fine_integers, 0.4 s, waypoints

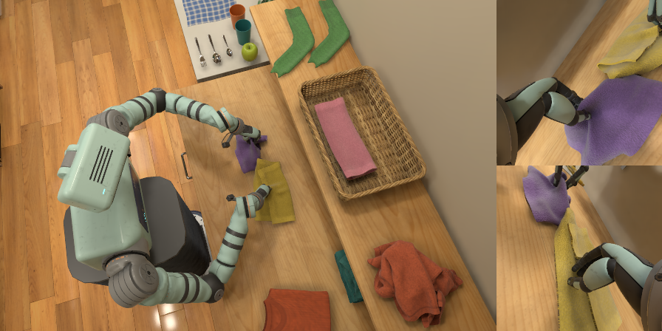R 483 -11 815, 4 3 -100, 82 57 5, 11, tips 13 28 104, 18 51 106, 3 52 105. L 514 208 847, 4 -1 -100, -98 21 -4, 3, tips 13 -27 105, 18 -43 106, 4 -43 106. Base. Camera 358 -400 2130, 8 37 -93, 96 -29 -4
48349,-1133,81458,14484,27580,672,1138,1258,2755,10431,1768,5142,10586,347,5164,10502,51366,20802,84721,-19536,24295,-524,299,1306,-2745,10500,1829,-4306,10581,379,-4302,10603,0,0,0

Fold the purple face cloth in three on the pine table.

48341,-1180,81042,14504,27579,657,1329,1297,2574,10454,1767,5157,10604,349,5108,10558,51684,21714,84791,-19542,24288,-497,0,1761,-6260,8649,1491,-1883,9266,389,-3049,9849,5,-3,0
